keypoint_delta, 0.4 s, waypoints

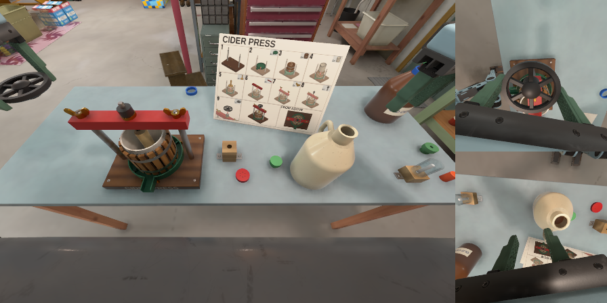R 347 200 251, 0 100 0, -95 0 -30, 46. L -403 191 281, -1 100 0, 27 0 96, 88. Base. Head 0 56. Camera 1250, 0 83 56, 100 0 0

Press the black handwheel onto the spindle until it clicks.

R500500500505500501496500499 L638483503495500492506499509 B500500500 E499500
